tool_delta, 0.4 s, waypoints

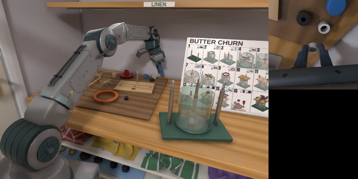R 150 336 968, 33 94 7, -22 0 97, 24. Base. Camera 390, 0 42 91, 100 0 0

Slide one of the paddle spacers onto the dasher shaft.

R541373488519501551476 B500500500
